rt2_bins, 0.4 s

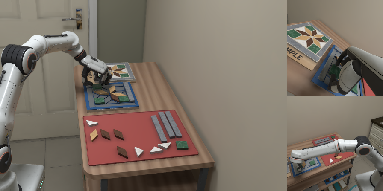R 342 682 36, 0 0 -100, 98 22 0, 23, tips 25 36 155, 24 97 157, 9 64 89, -14 61 79, -31 59 72. Base. Camera 520 -858 891, 4 86 -50, 100 -1 6

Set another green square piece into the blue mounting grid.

0 128 128 125 128 128 127 240 128 128 128 128 128 128 128 128 128 128 128 128 128 128 128 128 128 128
